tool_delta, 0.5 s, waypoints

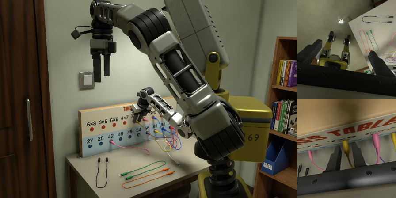R -54 504 1442, -27 89 38, 81 0 58, 26. L -151 145 864, 0 100 0, 9 0 100, 110. Base. Camera 668, 1 25 97, 100 -3 0

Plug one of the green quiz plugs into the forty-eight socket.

R478492454507500487500 L500500500 B500500500
